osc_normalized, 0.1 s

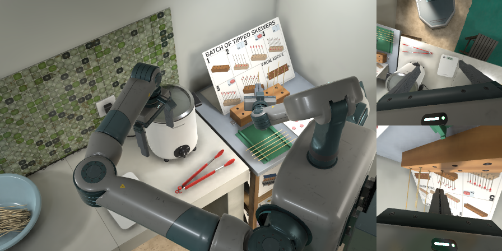R 529 -679 121, 47 -85 -25, 88 48 0, 1. L 577 -38 411, 0 0 -100, 0 100 0, 128. Base. Camera -92 690 1518, 41 -54 -74, -85 -53 -8

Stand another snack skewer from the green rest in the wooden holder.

[0.003, -0.001, -0.002, 0.000, 0.000, 0.000, 0.82, 0.000, 0.000, 0.000, 0.000, 0.000, 0.000, -1.00, 0.000, 0.000, 0.000]
